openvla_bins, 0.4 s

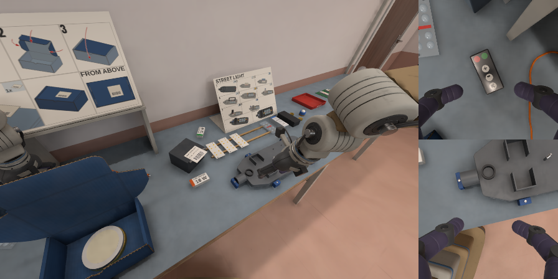R 196 104 483, -9 48 87, 97 -17 19, 56, tips 0 -37 146, 0 36 146. L -555 164 514, -24 71 66, 9 -66 75, 56, tips 0 37 136, 0 -36 137. Base. Head 0 41. Camera 1369, 0 -75 -66

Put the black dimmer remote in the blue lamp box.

128 128 128 128 128 128 114 128 128 128 128 128 128 126 163 157 128 128 128 106 128 126 127 128 130 127 128 128 128 128 128
